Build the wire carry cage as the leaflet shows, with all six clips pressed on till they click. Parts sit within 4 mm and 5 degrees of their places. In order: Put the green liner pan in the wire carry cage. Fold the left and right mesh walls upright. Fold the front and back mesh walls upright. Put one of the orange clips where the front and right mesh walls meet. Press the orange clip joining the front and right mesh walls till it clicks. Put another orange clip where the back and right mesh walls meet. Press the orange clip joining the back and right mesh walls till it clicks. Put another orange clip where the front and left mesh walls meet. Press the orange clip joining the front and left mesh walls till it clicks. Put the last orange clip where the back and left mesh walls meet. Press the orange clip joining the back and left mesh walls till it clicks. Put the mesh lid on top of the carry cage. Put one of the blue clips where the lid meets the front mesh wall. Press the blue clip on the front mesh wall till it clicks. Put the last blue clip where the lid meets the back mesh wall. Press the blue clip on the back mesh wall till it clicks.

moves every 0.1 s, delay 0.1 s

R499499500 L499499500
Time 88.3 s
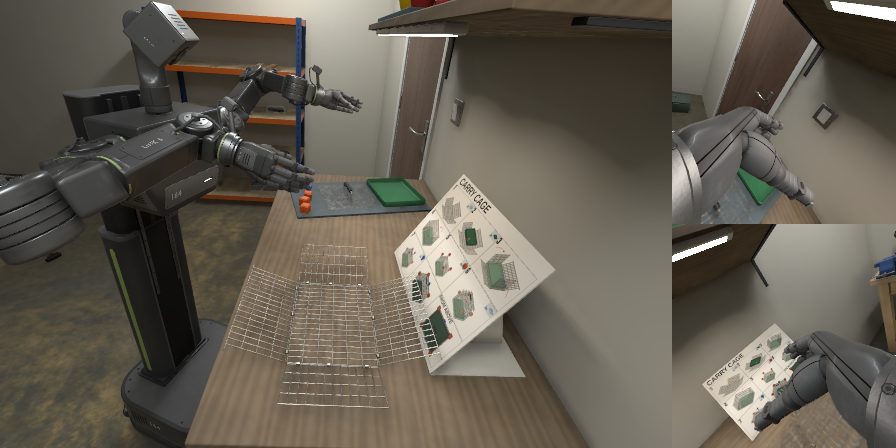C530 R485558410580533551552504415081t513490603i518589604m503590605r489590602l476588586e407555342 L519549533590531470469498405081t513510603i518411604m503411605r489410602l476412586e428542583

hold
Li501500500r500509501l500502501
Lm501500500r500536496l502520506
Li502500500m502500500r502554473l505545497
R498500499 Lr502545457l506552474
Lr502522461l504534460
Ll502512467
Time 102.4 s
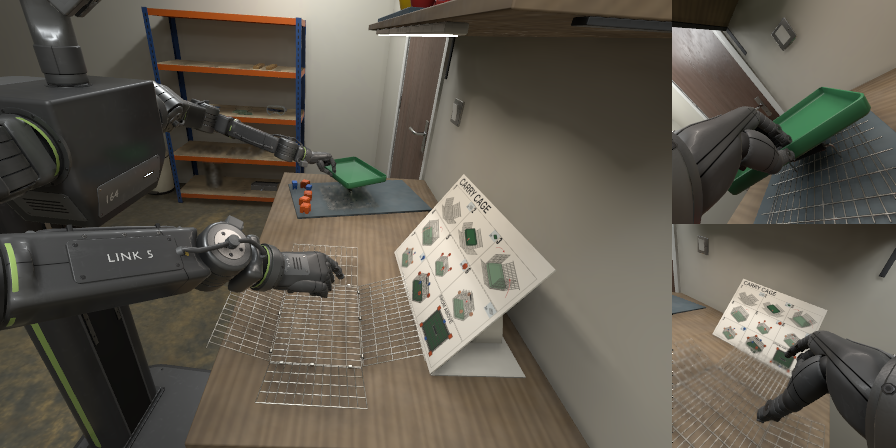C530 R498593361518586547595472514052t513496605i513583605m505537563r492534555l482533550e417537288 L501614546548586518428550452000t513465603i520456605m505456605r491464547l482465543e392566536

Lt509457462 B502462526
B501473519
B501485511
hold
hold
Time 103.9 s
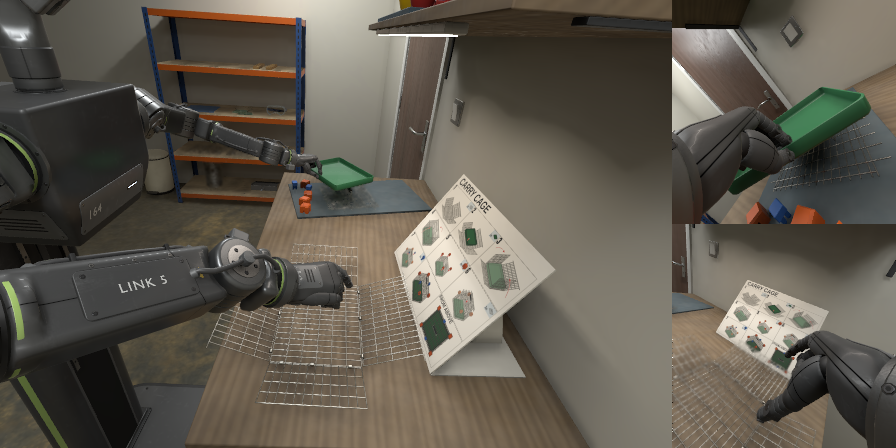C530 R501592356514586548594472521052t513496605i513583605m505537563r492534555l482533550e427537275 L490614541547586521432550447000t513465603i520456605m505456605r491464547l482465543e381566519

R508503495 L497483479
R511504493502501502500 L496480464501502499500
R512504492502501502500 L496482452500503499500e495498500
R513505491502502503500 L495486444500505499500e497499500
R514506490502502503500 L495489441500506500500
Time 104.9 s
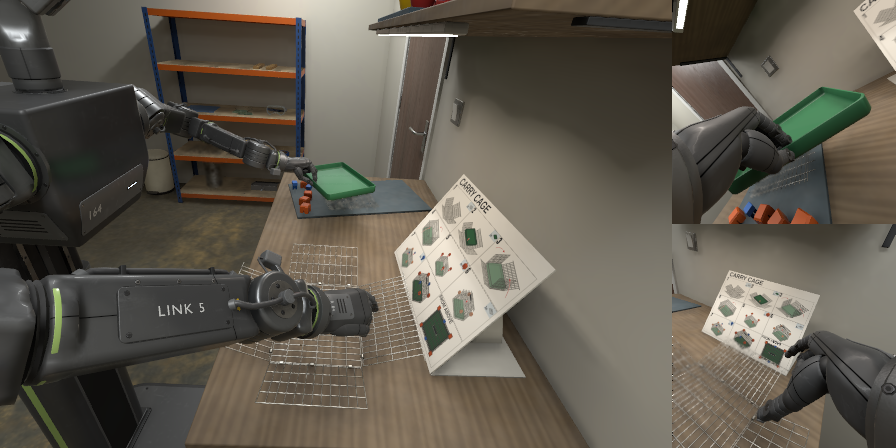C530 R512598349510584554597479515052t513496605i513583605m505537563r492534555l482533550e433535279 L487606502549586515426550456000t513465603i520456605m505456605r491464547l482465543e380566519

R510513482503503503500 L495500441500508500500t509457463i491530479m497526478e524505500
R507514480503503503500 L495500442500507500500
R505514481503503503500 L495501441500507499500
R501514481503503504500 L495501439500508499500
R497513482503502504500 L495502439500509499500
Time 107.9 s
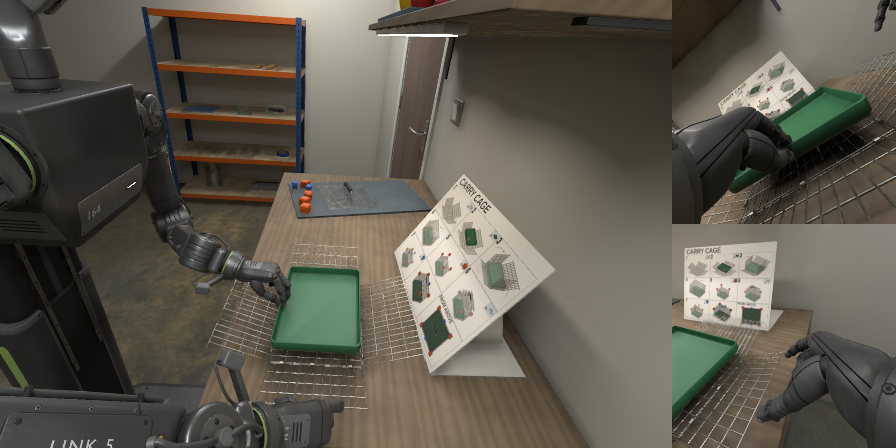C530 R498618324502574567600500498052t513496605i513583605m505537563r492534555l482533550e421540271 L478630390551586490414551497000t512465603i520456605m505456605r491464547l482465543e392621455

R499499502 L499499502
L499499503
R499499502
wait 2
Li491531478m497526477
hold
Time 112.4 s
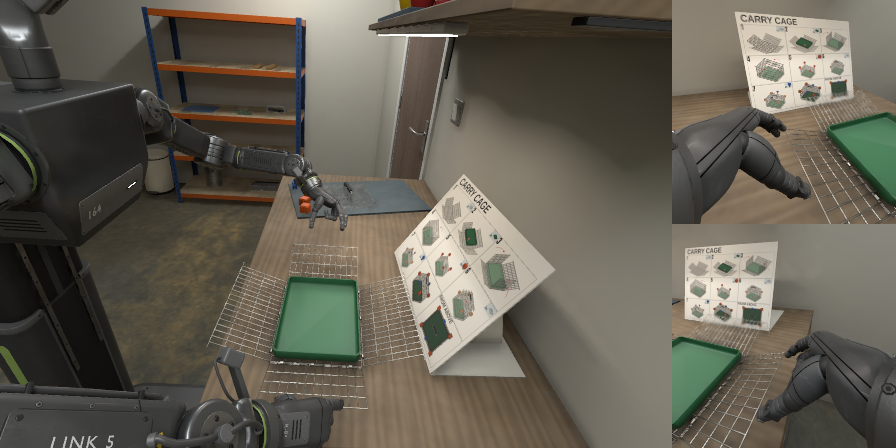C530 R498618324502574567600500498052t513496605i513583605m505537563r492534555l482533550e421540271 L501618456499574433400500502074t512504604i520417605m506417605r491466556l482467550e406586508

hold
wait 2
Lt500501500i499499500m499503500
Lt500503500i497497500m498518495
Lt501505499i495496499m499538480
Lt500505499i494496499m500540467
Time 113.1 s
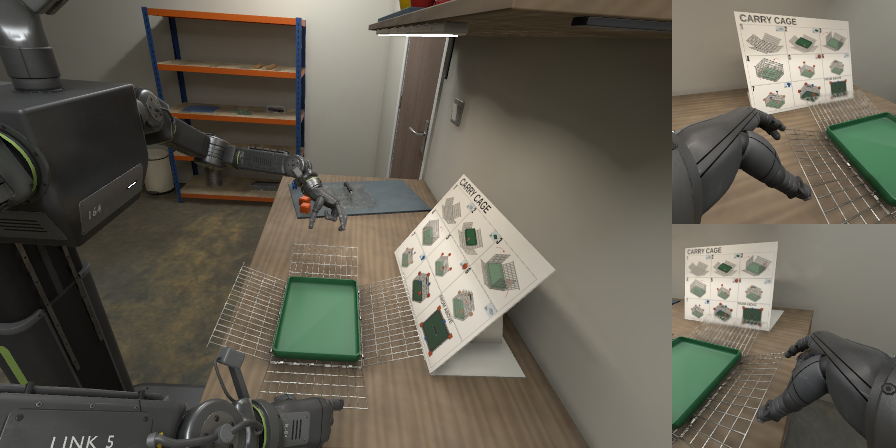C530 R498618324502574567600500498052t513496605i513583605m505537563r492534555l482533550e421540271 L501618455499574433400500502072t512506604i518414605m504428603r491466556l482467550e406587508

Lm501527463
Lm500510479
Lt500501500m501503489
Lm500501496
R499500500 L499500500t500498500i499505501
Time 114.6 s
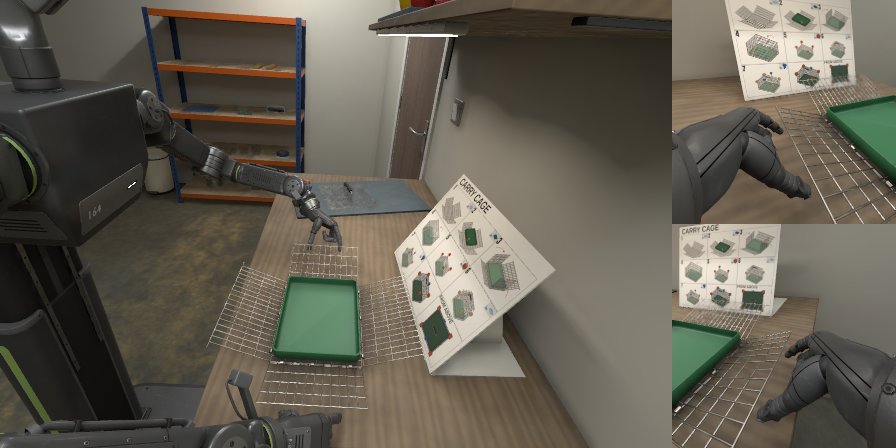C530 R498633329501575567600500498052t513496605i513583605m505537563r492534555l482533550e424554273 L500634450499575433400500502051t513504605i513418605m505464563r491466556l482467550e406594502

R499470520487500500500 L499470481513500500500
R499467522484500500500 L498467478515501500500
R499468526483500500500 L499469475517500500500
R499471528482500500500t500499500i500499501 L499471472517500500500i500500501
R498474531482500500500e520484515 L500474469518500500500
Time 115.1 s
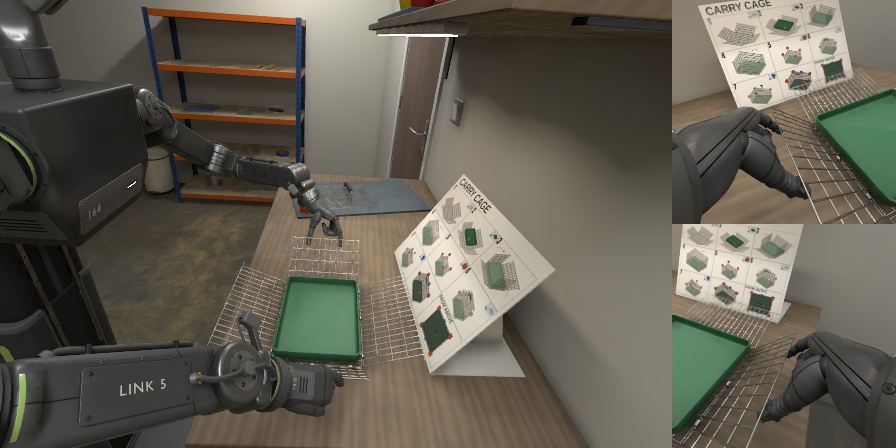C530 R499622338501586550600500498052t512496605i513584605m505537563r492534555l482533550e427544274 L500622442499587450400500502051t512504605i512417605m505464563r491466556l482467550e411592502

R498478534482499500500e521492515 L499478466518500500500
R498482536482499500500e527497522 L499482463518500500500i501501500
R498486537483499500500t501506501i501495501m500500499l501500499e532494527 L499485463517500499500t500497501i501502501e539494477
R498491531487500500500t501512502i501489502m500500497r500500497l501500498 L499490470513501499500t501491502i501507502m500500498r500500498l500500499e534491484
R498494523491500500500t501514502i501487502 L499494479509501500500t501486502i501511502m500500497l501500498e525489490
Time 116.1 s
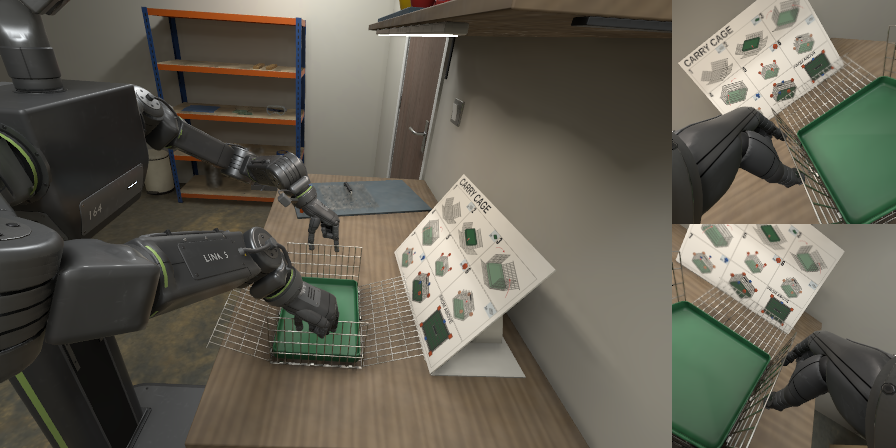C530 R499613358500598518600500498031t511510606i512569607m505537558r492534551l482533547e444538289 L500613422500599483400500501031t511490606i512429608m505464558r492466552l483467547e433589490

R500495493t502498500i501503500m500500497r500500498l500501498 L499495507i501502500r500500498l500500498e500491508
R505489495500499500500t502502500i501498500r500500498 L494487504m500500497r500500498e503483512
R512483503499499500500t501504500m500500498r500501498l500501498 L486480496499502499500r500500498l500500498e507477513
R524485514498497500500m500501498 L473480484498505498500t501499500m500499498r500499498e508473513
R534491523498496500500t500489496i500510494m500500508r500500507l500499506 L461486474497508498500t501512496i500488496m500500508r500500506l500501505e507474512
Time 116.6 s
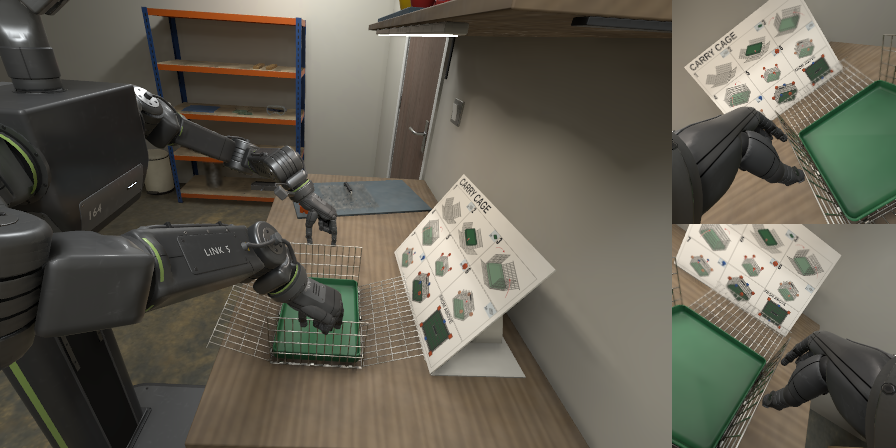C530 R501609357500598517600500499029t513511606i513568607m505537554r492534549l482534544e444535288 L497609422501598482400501503028t512489606i512431608m505464554r492466549l482467544e434584494

R542500529498495499500t501491493i501510493 L453495467495511498500t501508492i500495489e505477510
R546506531498494499500t501493493i500508493l500499505 L450502465495512498500t500501485i500499485l500500505e505482507
R547512531498494499500t500499493i500500493 L449509465495512498500t500495488i500505488e505490502
R547515530498494499500t500502497i500499499 L448513465495512497500t499498499i500501500e502504496
R534513522498495499500t500506499i500494499m500500499r500500499l500500499 L461512474495509498500t499502499i500500498e499509495
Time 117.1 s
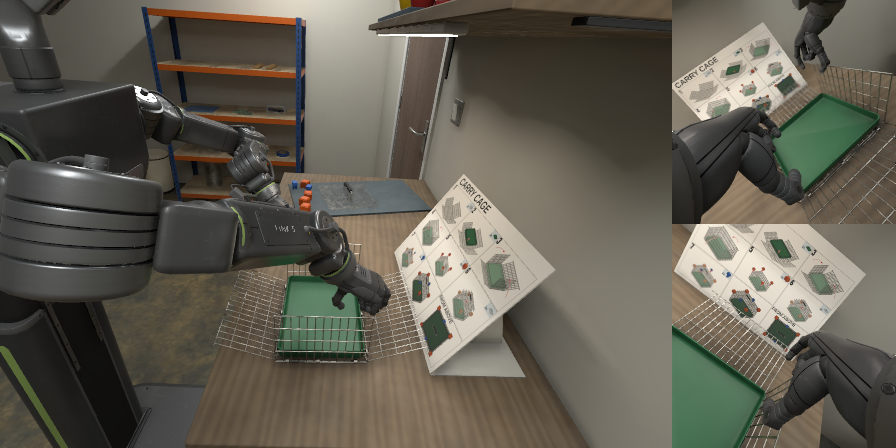C530 R521611369498599514600501507040t513503598i513575598m505537562r492534556l482533550e455535304 L477608408502597476402506518031t513491593i513430593m505464562r492466555l482467550e437575497

R518507512t500501499i500499500m500499500r499500500l501500500 L477507485t500499498i500499500
Rt500504499i500496499m500500499r500500499 Lt500496496i501504497m500500499r500500499
Rt500507499i501494499m500500497r500500497l500500498 Lt500501499i500500498m500499500r499500500
Rt500509499i501491499m500500497l500500498 Lt500500499i500499500r500500501
Rt500497500i500503500m500500501r500500501l500500501 Lt500498500i500502500m500500499r500500499
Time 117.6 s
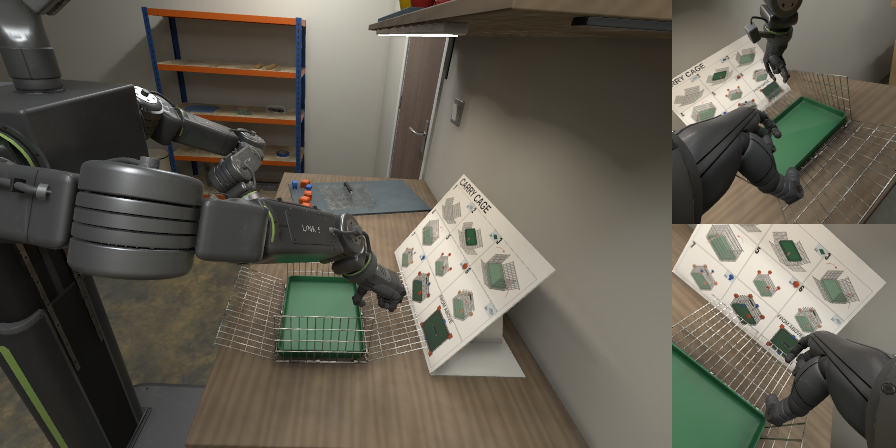C530 R528614373498599512599500511030t513510597i513568598m505537560r492534554l482533549e459538314 L469611403501596473403508524031t513490592i513431593m505463562r491466555l482467550e436578496

R500499500t500498500i500502500m500500502r500500501l500500501 L498499499t500499498i500501498m500500501r501500500
R506495503t500492499i499508499m500500503r500500502 L493497492t500498500i500503499m500501500r500500499
R514493506500499500500r500500501l500500501 L486496483499501499500t500496500i500504499m500500498r500500498l500500498
R525501510499497500500 L478505472498503498500t500501500i500499500m500500501r500500501l501500500
R533512513498494500500 L472517464497505497500m500500501r500500501
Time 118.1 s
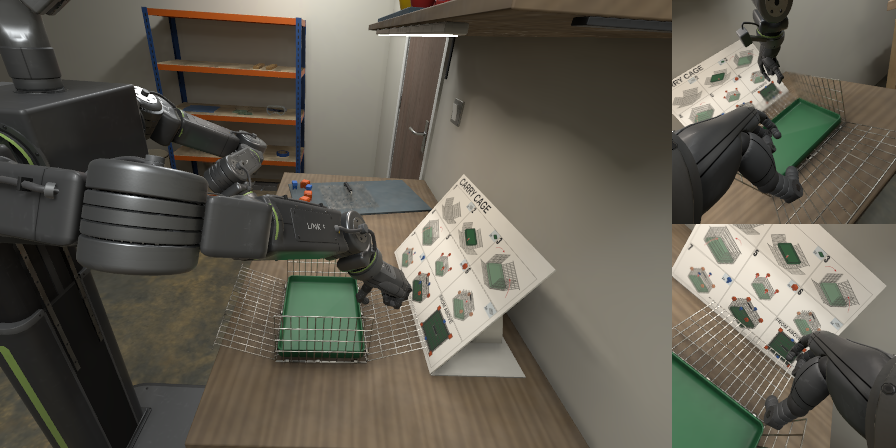C530 R531612375498599512599500511036t513506596i513573597m505536562r492534555l482533550e460538315 L467610400501596472403509524026t513487592i513434592m505463561r492466554l482467549e437579494

R536523515498492500500 L470528462496507497500l500500501
R534529514498491500500 L471534464496507497500t500501499e495530476
R526530511498493499500 L477533472496506497500
R517526507499495499500 L482529480497505498500
R508518504499497499500 L489520489
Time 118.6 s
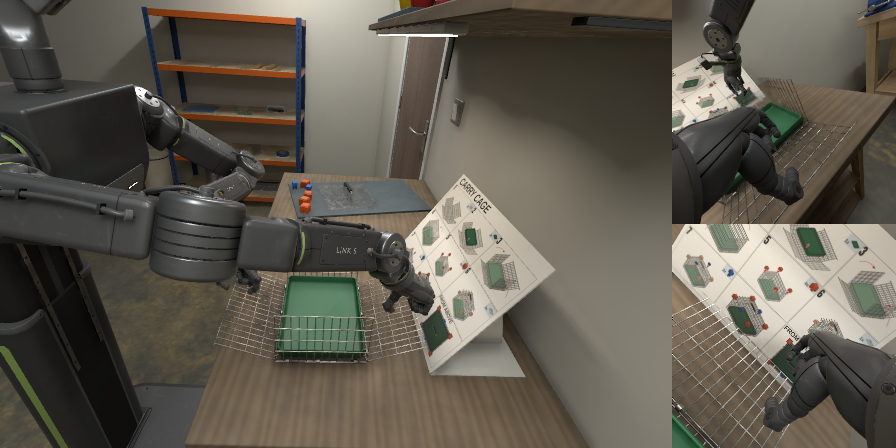C530 R545623380496600509597502522038t513505596i513574597m505536562r492534555l482533550e464552331 L455623385503594467406514532030t513490591i513431592m505464563r492466555l482467550e437591483

R502511501 L494512494
L498505498
hold
hold
hold
hold
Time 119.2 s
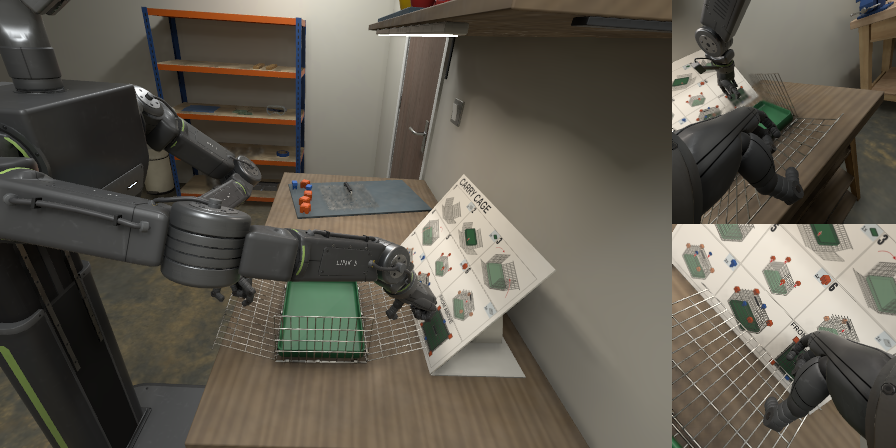C530 R547627380496600508597502524038t513505596i513574597m505536562r492534555l482533550e463558337 L454627383502594466407515534030t513490591i513431592m505464563r492466555l482467550e435595482

hold
R498499499
R498499498
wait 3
R498506499500500499500 L500508499
R497513498 L500517499500501499500
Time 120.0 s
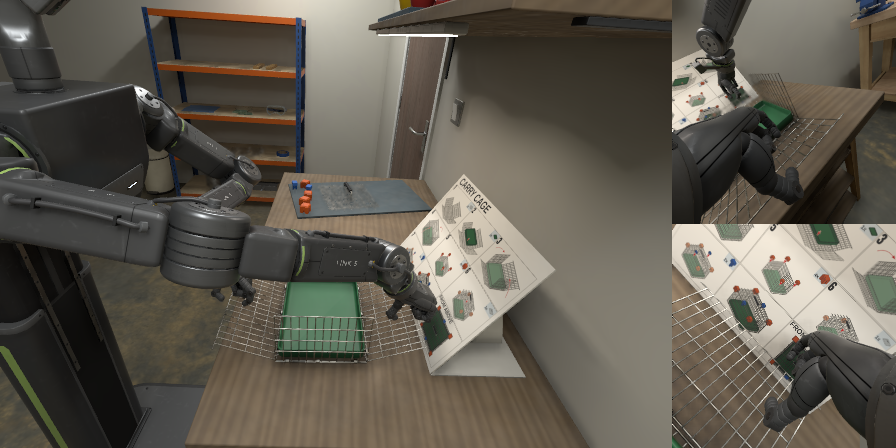C530 R547627380496600508597502524038t513505596i513574597m505536562r492534555l482533550e463558337 L454627383502594466407515534030t513490591i513431592m505464563r492466555l482467550e435595482

R497517498 L500521499
R497515499501501499500 L501519500
R491509500 L506511500
R485502499 L513503500e507494500
R482491498500500499500 L515491500500500502500
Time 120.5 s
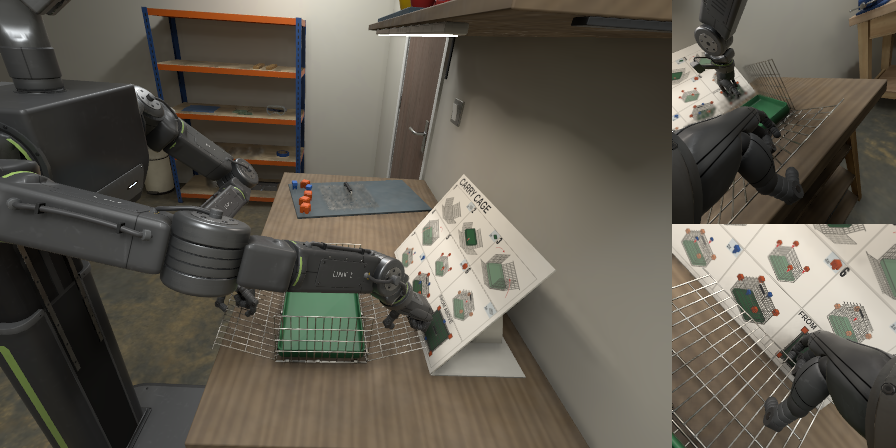C530 R546633380498600509597500523038t513505596i513574597m505536562r492534555l482533550e463562337 L455634383503594466407515535030t513490591i513431592m505464563r492466555l482467550e432597482

R482481498500500498500 L514480500501501503500
R482474499501500497500i500499499 L513474500502501504500
R481472499501500497500i500498499 L515472500502502504500
R479474499501500497500 L517473500502502505500
R478476499501500498500t499498503i500501504 L519474500t499503502i500497503
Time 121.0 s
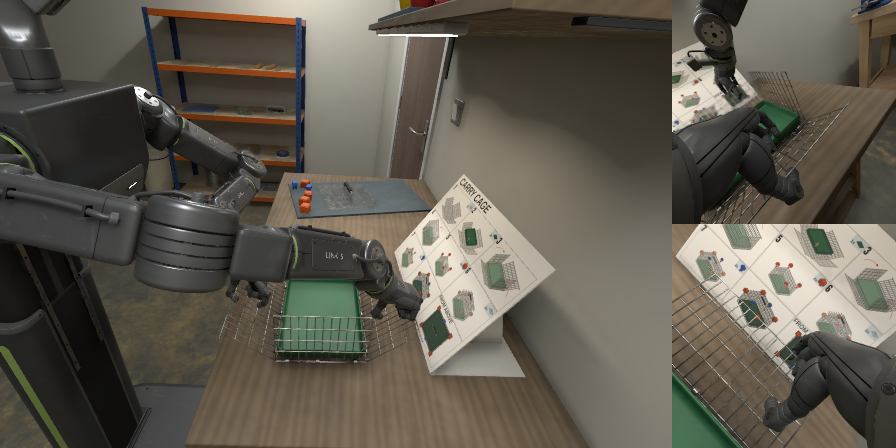C530 R538625379502600509597496523038t513505596i512575596m505536562r492534555l482533550e463551326 L462626383498595468407510536030t513490591i513431592m505464563r492466555l482467550e438591482

R476477498504500500500t500494507i501507510 L521475501501501503500t501510508i500491509e518477498
R474478496507500501500t501494508i501507509 L524474501t499514513i500490513
R472481495510500503500t502495506i502501506 L527476501t496510511
R470485495512500503500t500499503i502494503 L529479501t499503506i500496504
R469489496513499504500t499499501i501492503 L532485501t501497502i500499501
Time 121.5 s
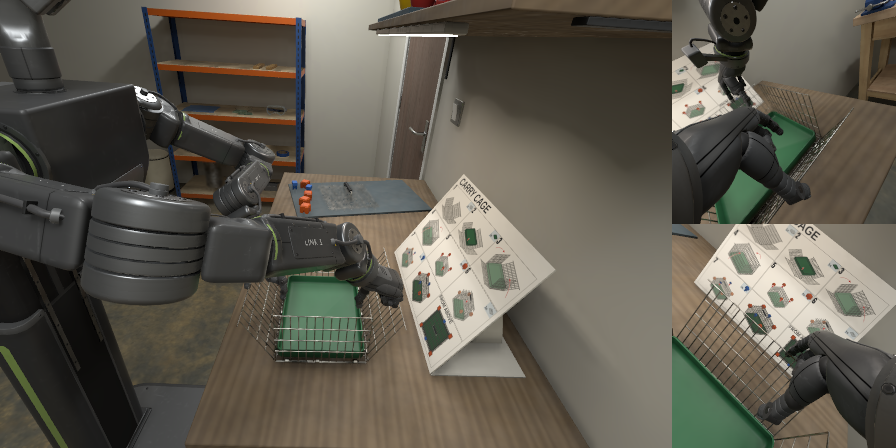C530 R528616379502598518597494522050t514498604i513585605m505536562r492534555l482533550e460544314 L472615383494595469408506538052t512506603i513420605m505464563r492466555l482467550e446582481

R469492496513499504500 L532489501t502494501
R474496498 L527493501t502495500
R480498499505500502500i499497500 L519496501t501496500
R485499500i499499500 L513498501t501497500
R487499500 L510499501
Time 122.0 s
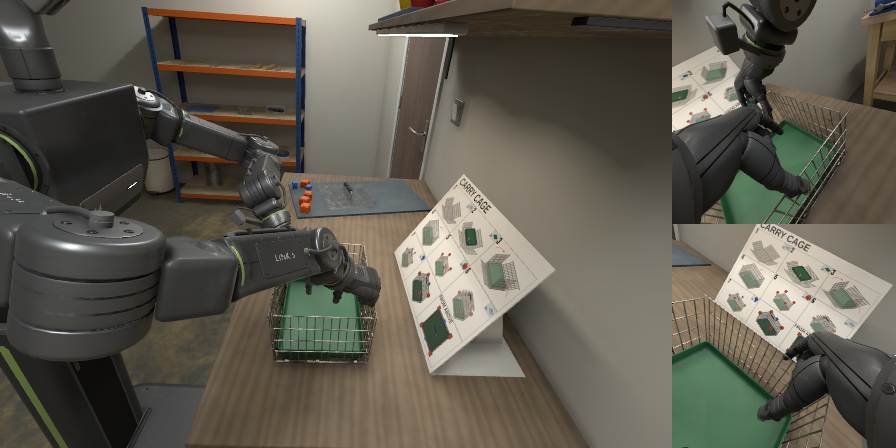C530 R517613378498595531597495522047t513497605i514578607m505536562r492534555l482533550e455545302 L484612383494595469408506538047t514501604i513419605m505464563r492466555l482467550e449577480

Ri499501500 L506499501
R495498500i499498500 L502498501t500498500
R501490500e501489503 L496490500
R506480499 L491479502
R507465492i500495500 L491465509t498495501e504480509
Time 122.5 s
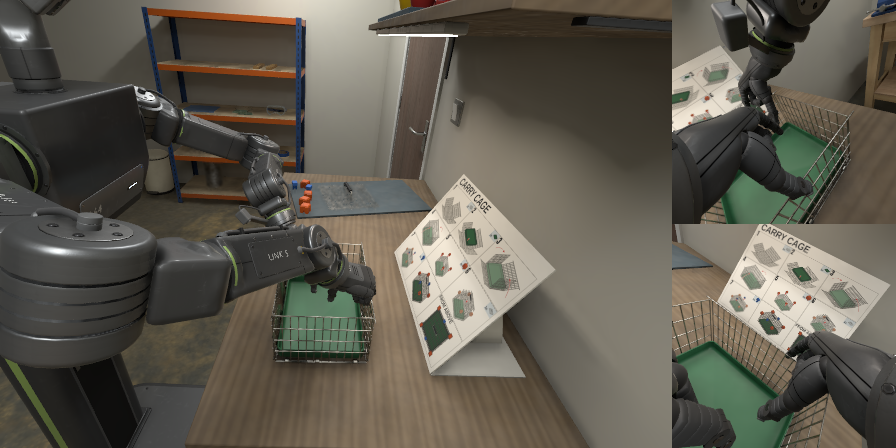C530 R515611378498595532597495522050t513497605i512582606m505536562r492534555l482533550e453544300 L486610383494595469407506537049t516503604i513419605m505464563r492466555l482467550e450576480

R504457485i501499500 L494457516t498499501
R500465485i501502500 L497465515t498502500
R499479490i500503500 L497480509t498503500
Lt499503500
L500498501
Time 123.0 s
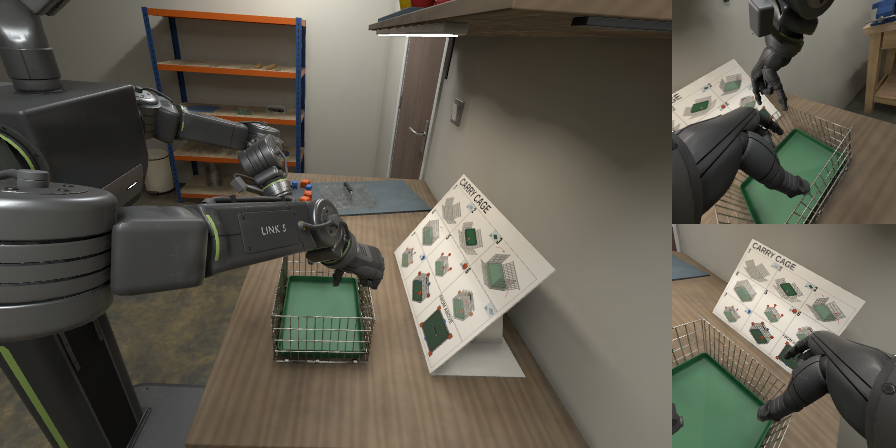C530 R517598373498595532597495522049t513497605i513581606m505536562r492534555l482533550e451535297 L484597388494595469408507537048t513502605i513419605m505464563r492466555l482467550e450569485

hold
hold
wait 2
Li501498500m500500503
Lt500503500i503496500m499496519
Lt500505499i506494499m499481535
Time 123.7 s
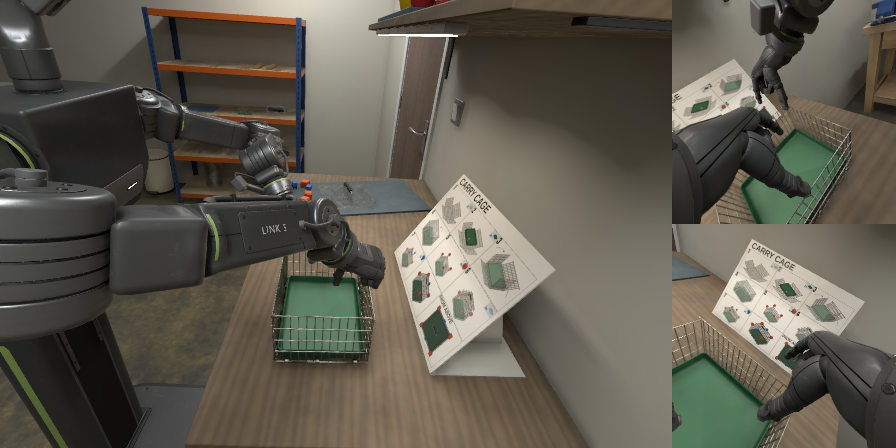C530 R517598373498595532597495522049t513497605i512581606m505536562r492534555l482533550e450535297 L484597388494595469408506538050t513503605i513418605m505464563r492466555l482467550e450568485

Lt500506498i506494499m500454537
Li502496499m501452524
Lt500503499i502498500m501464508
Lm501484500
hold
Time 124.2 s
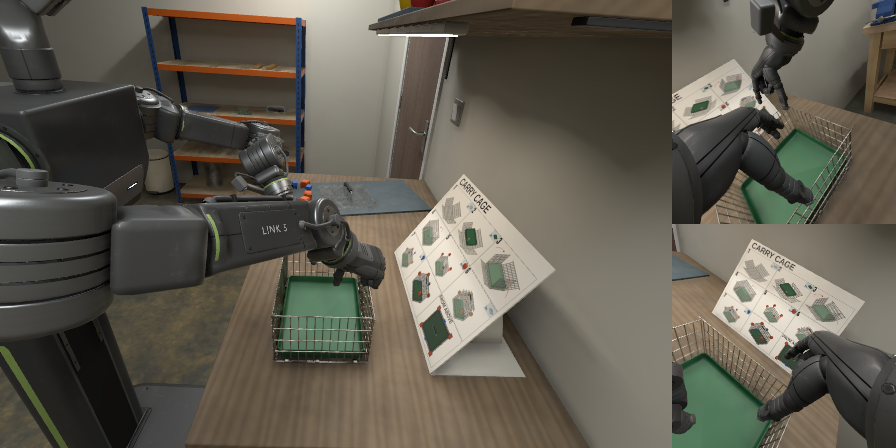C530 R517598373498595532597495522049t513497605i512581606m505536562r492534555l482533550e451535297 L484597388494595469408506538081t513510603i518410604m505416606r492466555l482467550e450568485

Lm500498500
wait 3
Rt500499500i502502500m500500505
Rt500497499i504504499m499506521
Rt500494499i506506499m499523537
Rt500494499i506506499m500542536
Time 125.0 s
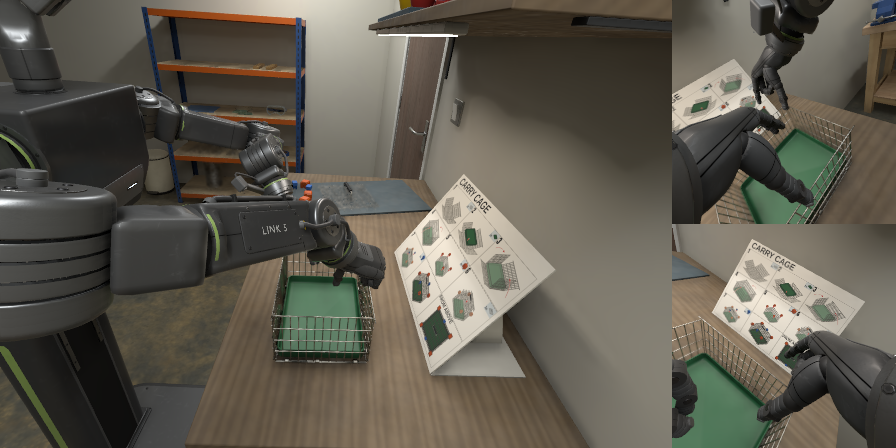C530 R517598373498595532597495522051t513496605i514583606m505536569r492534555l482533550e451535297 L484597388494595469408506538081t513510603i520412605m505410605r492466555l482467550e450568485

Rt500495499i503504499m501544522
Ri502501500m500534507
hold
hold
hold
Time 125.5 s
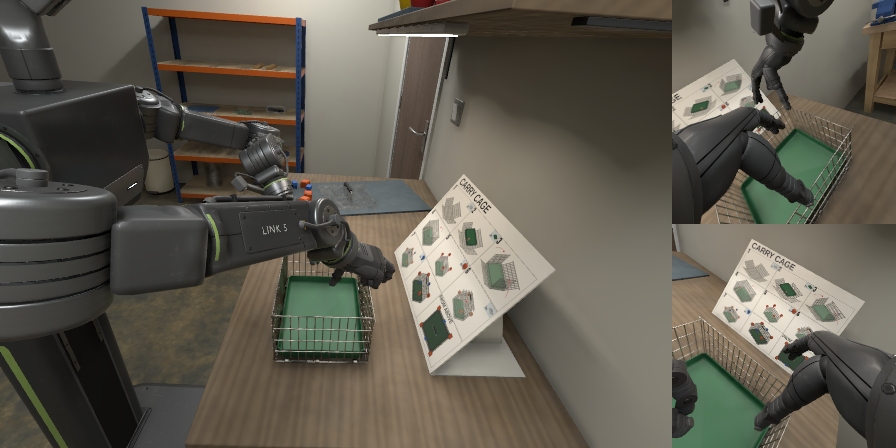C530 R517598373498595532597495522081t513490603i520588605m505587606r492534555l482533550e451535297 L484597388494595469408506538081t513510603i520412605m505410605r492466555l482467550e450568485

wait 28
Rt500505501i500495501m500496500 L498501514502499499500t500489501i500506500m500506500
L497503528505498499500t500484501i500511500m500511500
Rt500506501i500494501m500496500 L496506546507496499500t500484501i500512500m500512500
R498499501t500507501i500495500m500495500 L496508557509496499500t500488500i500512500m500512500
Rt500506500 L496509563510495499500i500506500m500512500e467486541
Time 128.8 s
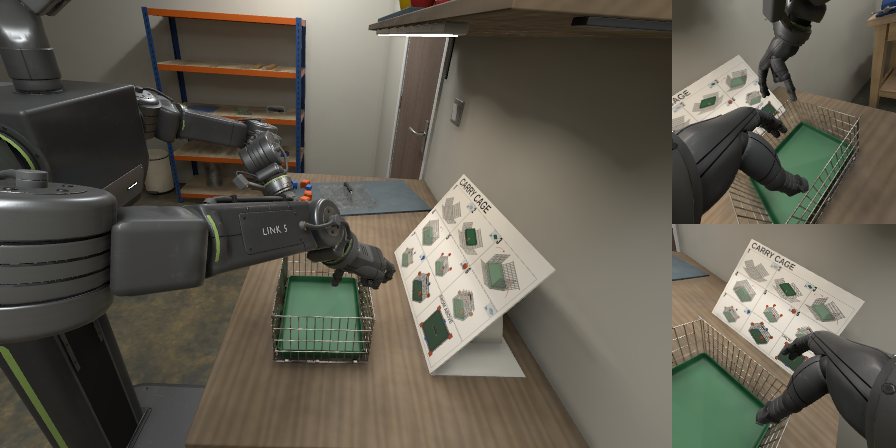C530 R517598373498595532597495522077t513494604i520583606m505585605r492534555l482533550e450535297 L484598396496596473407506536063t513497604i520422605m505420605r492466555l482467550e447567490

Rt500505500i500497500m500495500 L496509565510495499500i500506500m500505500
Rt500504500i500496500m500495500 L496510564510495500500t500498500i500504500m500505500
Rt500505500m500495500 L496510564510495500500t500495500i500502500m500501500
Rt500505500i500497500m501495500 L496510564511495500500t500499500i500502500m500502500
Rt500504500i500497500m501495500 L496509564511495499500t500497500i500502500m500502500
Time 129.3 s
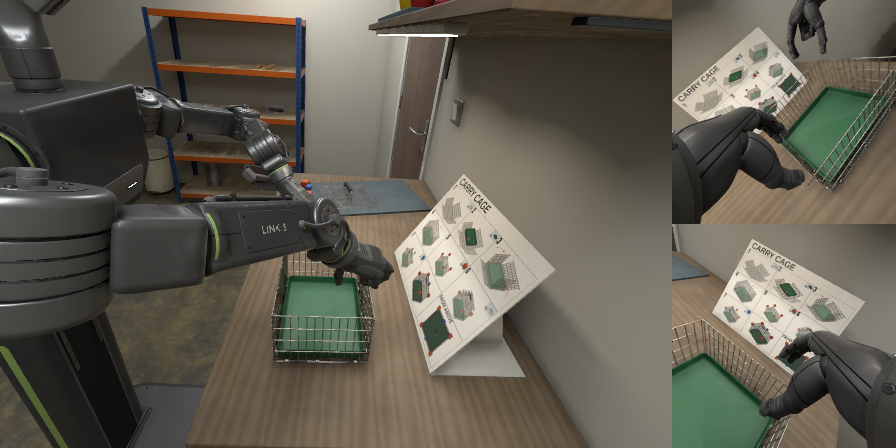C530 R517598373498595532597495522063t513502605i520577606m505578605r492534555l482533550e451535297 L483602425499599487404503529046t513489604i520431605m505430605r492466555l482467550e431562507

Rt500504500i500496500m500495500 L496509564511495499500t500502500i500501500m500501500
Rt500504500m500495500 L496510564511495499500
Rt500504500i500496500m500495500 L496511564511495499500
Rt500504500i500496500m500495500 L496510564511496499500
Rt500504500i500496500m500495500 L496510564510496499500
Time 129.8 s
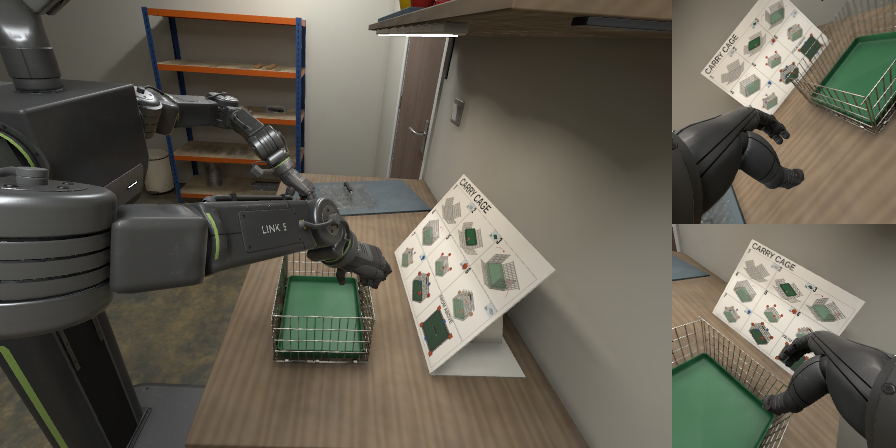C530 R517598373498595532597495522050t513508605i520572606m505571605r492534555l482533550e451535297 L483607454501600502403500522044t513489604i520432605m505432605r492466555l482467550e413555518

Rt500504500i500496500m500495500 L496510564510495499500
Rt500504500i500496500m500495500 L496511564510495499500
Rt500504500i500495500m500495500 L496511564511495499500
Rt500504500i500495500m500495500 L497511563511495499500
Rt500504500i500494500m500495500 L497511563511495499500
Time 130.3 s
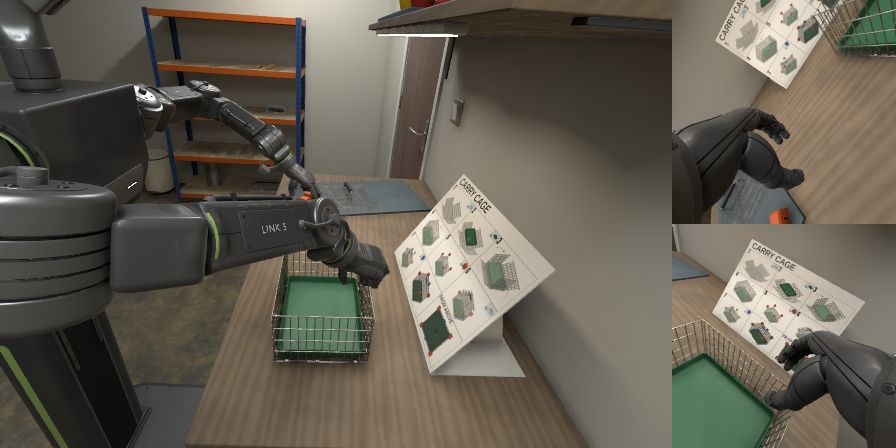C530 R517598373498595532597495522038t513514605i520566606m505563605r492534555l482533550e451535297 L482612483502598517401499516045t513489604i520432605m505432605r492466555l482467550e398549522

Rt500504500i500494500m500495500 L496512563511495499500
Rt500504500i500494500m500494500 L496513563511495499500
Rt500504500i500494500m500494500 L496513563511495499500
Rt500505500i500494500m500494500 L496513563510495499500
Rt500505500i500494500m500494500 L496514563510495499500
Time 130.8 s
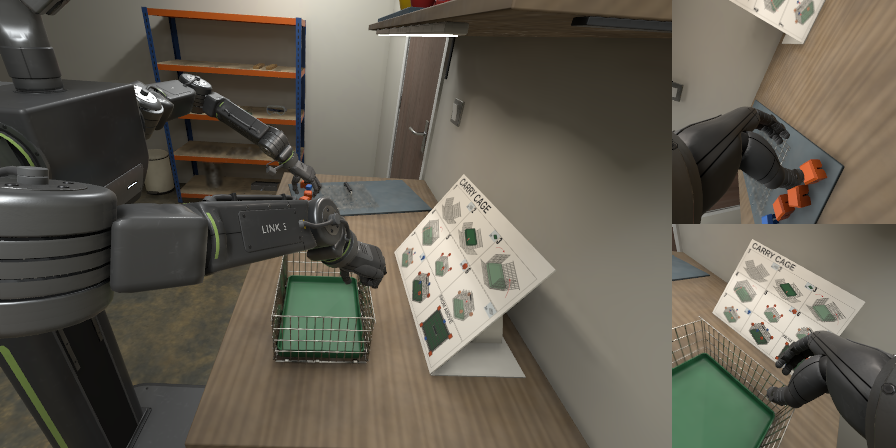C530 R517598373498595532597495522024t513520605i520557606m505555606r492534555l482533550e451535297 L481618512501594533400498508045t513489604i520432605m505432605r492466555l482467550e392546522

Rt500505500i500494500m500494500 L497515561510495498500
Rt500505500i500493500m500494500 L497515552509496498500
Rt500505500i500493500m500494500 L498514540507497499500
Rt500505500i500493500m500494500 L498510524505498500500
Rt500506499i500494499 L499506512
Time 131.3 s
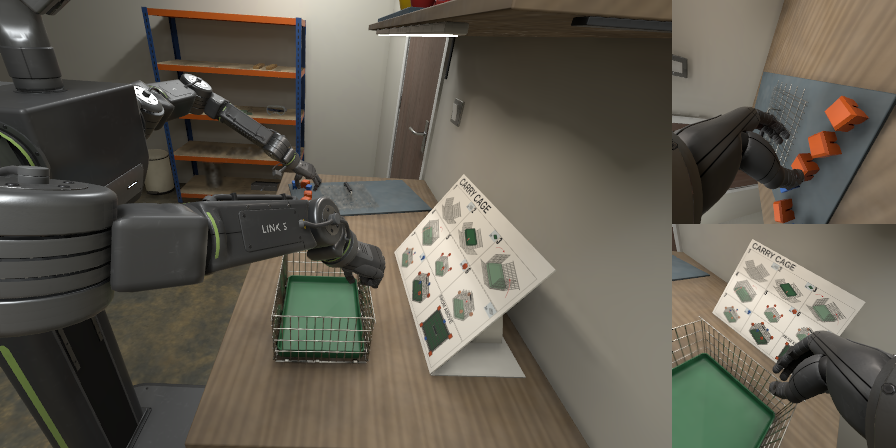C530 R517598373498595532597495522007t513527605i520547606m505546606r492534555l482533550e451535297 L481624537500589545400500501045t513489604i520432605m505432605r492466555l482467550e392547522

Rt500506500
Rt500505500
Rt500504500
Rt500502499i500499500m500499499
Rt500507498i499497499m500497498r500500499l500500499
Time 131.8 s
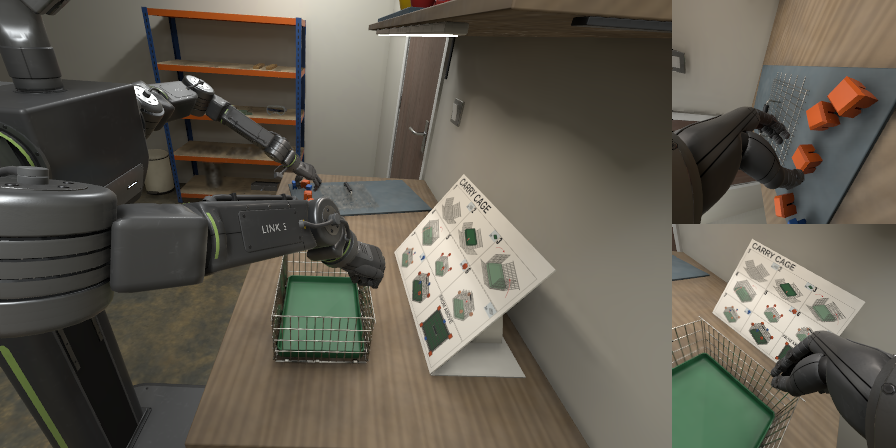C530 R517598373498595532597495522000t513534605i520542606m505542606r492534555l482533550e451535297 L481626541500588547400499500045t513489604i520432605m505432605r492466555l482467550e393548522

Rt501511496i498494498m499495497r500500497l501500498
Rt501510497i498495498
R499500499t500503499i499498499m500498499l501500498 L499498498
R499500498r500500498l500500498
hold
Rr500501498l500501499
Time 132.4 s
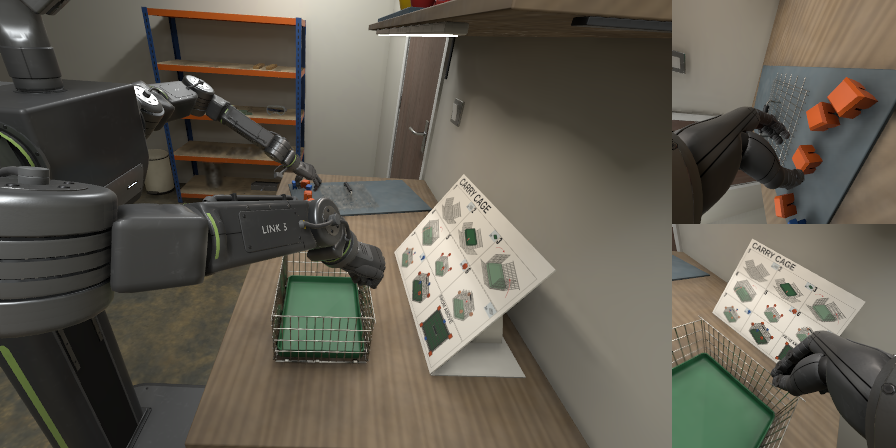C530 R517598373498595532597495522000t513534604i520542605m506541605r492534552l482533547e451535297 L481626540500588547400499500045t513489604i520432605m505432605r492466555l482467550e393547522

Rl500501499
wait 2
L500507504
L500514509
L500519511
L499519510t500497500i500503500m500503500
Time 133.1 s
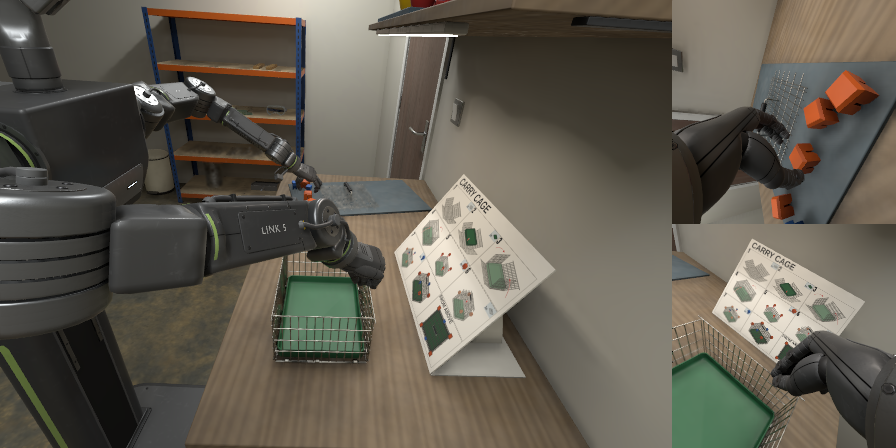C530 R517598373498595532597495522000t513534604i520542605m506541605r492534551l482534546e451535297 L481629543500588547400499500045t513489604i520432605m505432605r492466555l482467550e394549522

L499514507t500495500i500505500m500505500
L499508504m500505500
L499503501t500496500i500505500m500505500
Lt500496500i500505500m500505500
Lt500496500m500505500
